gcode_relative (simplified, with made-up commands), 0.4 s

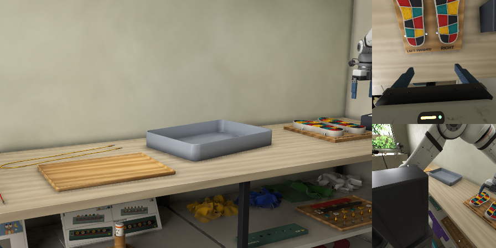R -229 -520 215, 0 -1 -100, -100 0 0, 106. Base. Camera 1561 1006 492, -48 -86 -19, -88 48 1

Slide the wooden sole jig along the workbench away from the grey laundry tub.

M2
